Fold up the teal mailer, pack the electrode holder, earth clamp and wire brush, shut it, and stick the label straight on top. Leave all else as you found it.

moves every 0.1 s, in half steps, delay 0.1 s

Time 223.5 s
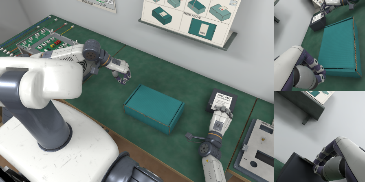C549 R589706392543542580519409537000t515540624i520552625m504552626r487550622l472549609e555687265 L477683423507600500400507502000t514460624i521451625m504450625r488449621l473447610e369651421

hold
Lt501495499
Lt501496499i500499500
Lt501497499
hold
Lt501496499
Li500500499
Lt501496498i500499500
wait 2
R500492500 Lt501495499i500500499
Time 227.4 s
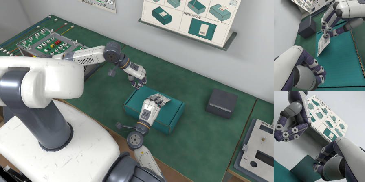C549 R514690398549542576515410541000t516541624i521553625m504551626r488546621l472549609e527708279 L496690420500600501402499521000t514461624i521452625m504450625r488449621l473447610e390656426

R491528486 L587530482502524508500
R493526486 L583530484502524508500
R496516490 L554520490502516504500
hold
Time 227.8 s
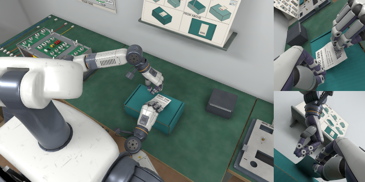C549 R512696395549543576515410541000t516541624i521553625m504551626r488546621l472549609e526708276 L514697416493600502408493538000t514461624i521452625m504450625r488449621l473447610e413658426

hold
hold
hold
hold
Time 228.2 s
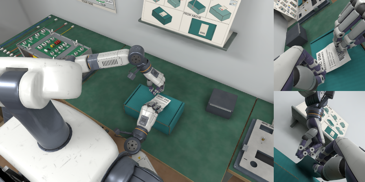C549 R512696395549543576515410541000t516541624i521553625m504551626r488546621l472549609e526708275 L514697416494600503408493539000t514461624i521452625m504450625r488449621l473447610e416658426

hold
R500498498
hold
hold
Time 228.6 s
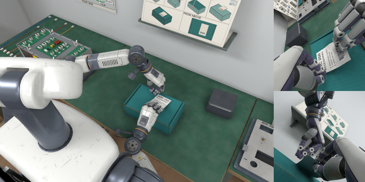C549 R512696394549543576515410541000t516541624i521553625m504551626r488546621l472549609e526708275 L514697416494600503408493539000t514461624i521452625m504450625r488449621l473447610e415658426

hold
R504500498500496500500i499491496 L518502489
R506500494500492500500 L535504478
R508500496500492500500 L547506474
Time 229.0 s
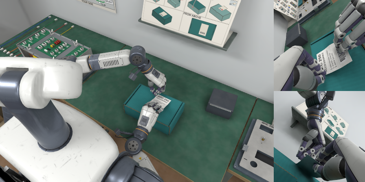C549 R512696394548543577514410542000t516541624i521552625m504551626r488546621l472549609e526708275 L517697414494600503408494539000t514461624i521452625m504450625r488449621l473447610e417658425

R504500498 L543508476
L529514483
L514520491500500500500
L504520498
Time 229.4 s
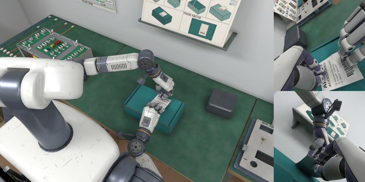C549 R513696394546543578513410542000t516541624i521552625m504551626r488546621l472549609e529706273 L524700410494600503408493539000t514461624i521452625m504450625r488449621l473447610e425659423

L500516500
L500514500
L500514500t501496499
Lt501490497i500502499m500501500
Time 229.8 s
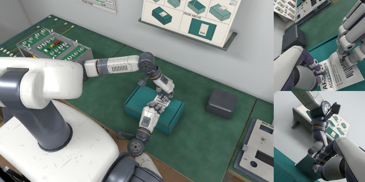C549 R513696394546543578513410542000t516541624i521552625m504551626r488546621l472549609e529706273 L525702410494600503408493539000t514461624i521452625m504451624r488449621l473447610e425661422

Lt502483494i499505497m500503499
Lt503482494i499506497
hold
Rt500509497i500494498m500496498
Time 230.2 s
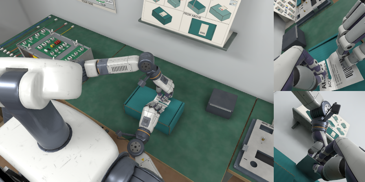C549 R513696394546543578513410542000t516541624i521552625m504551626r488546621l472549609e529706273 L524702410494600503408493539000t514460624i521453624m504452624r488449621l473447610e425661422

Rt500503499i500498499m500499499
Rt500499500i500501500m500501500r500501500l500501500
Rt500497500i500503500m500503500r500504500l500504500
Rt500495500i500505500m500505500r500506500l500505500
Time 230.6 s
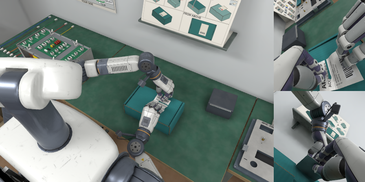C549 R513696394546543578513410542000t515540624i521553625m504551626r488547621l472549609e529706273 L524702410494600503408493539000t514460624i521453624m504452624r488449621l473447610e425661422

Rt500488500i500511500m500512500r500513500l499515500
Rt500487500i500509500m500511500l500512500
Rt499488500r500509501
Rt499492499r500507501l501506500
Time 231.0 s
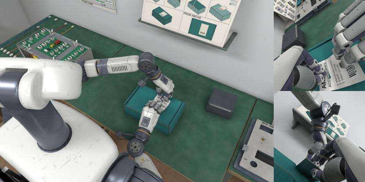C549 R513695394546543578513410542020t516528624i521563625m504563625r488559621l472563609e529706273 L524702410494600503408493539000t514460624i521453624m504452624r488449621l473447610e425661422

Rt498496500
Rt498498500
Rt498500500
Rt498502500
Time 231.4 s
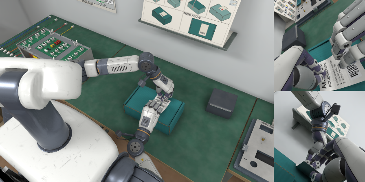C549 R513696394546543578513410542026t516523624i521564625m504564626r487565621l472567609e529706273 L524702410494600503408493539000t514460624i521453624m504452624r488449621l473447610e425661422

Rt497503500
hold
Rt497503500
hold
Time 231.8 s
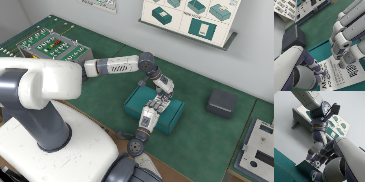C549 R513695394546543578513410542023t515526624i521564625m504564626r487565621l472567609e529706273 L524702410494600503408493539000t514460624i521453624m504452624r488449621l473447610e425661422

R500502494t498486500i500514500m500514500r500514500l500514500
R491502482t498481500i500515500m500515500l500515500
R484498467t500483499i500513500
R482492447t500493499r500505500e504492460
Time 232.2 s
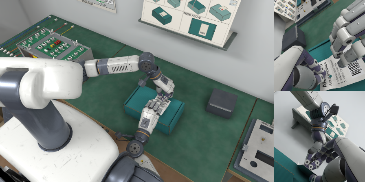C549 R512696391546543578513410542048t513513624i521576625m504577626r487577622l472580609e529706272 L525702410494600503408493539000t514459624i521453624m504452624r488449621l473447610e426661422

R497482434t502502500e520480447 L494512492
R525472427t501505501 L483512477t503485495
R549462426 L474512461
R567458433 L470512453t504486495i499505498
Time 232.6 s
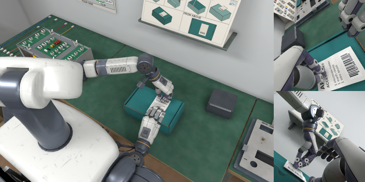C549 R513691377546543578513410542051t515513624i521579625m504579626r487579622l472582609e532702261 L523702407494600503408494539000t512458624i521453624m504452624r488449621l473447610e424661423

R577458440 L470512455t504489496i499504498m501501499e476506503
R584458444 L470512457t504490496i499503498
R564466459e562420457 L470512457t504489496
R529484481e531458483 L470508455t504484494i499506497m500503499
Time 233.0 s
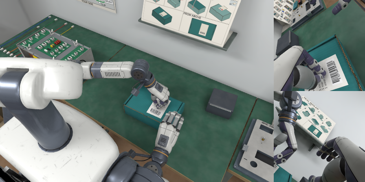C549 R530682364545543578513410542050t515514625i521579625m504579626r487579622l472582609e548686246 L517703398494600503408494539000t512458624i521453625m504451624r488449621l473447610e419663423

R506496496 L486508457
L520506461m500504499
L543506482
L545506518
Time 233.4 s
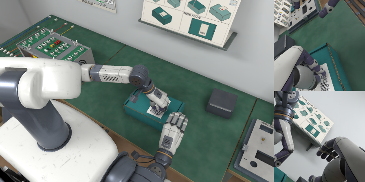C549 R531680362546543578513410542050t515514625i521579625m504579626r487579622l472582609e552680244 L517703390494600503408493539000t512459624i520453624m504452624r488449621l473447610e420664422

L540506546
L537508558
L535508560
R502502502 L535508562
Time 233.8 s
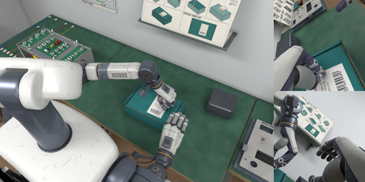C549 R531680362546543578513410542050t515514625i521579625m504579626r487579622l472582609e551680244 L526703398494600503408493539000t513459624i520453624m504452624r488449621l473447610e427663421

L517510557
L480510549
L452512544t504484494
L440510541
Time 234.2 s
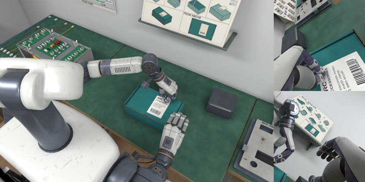C549 R532681362546543578513410542050t515514625i521579625m504579626r487579622l472582609e551680244 L527702408494600503408493539000t512458624i520453624m504452624r488449621l473447610e429661421

L443512521
L453510484e454502508
L458512456
L459510444
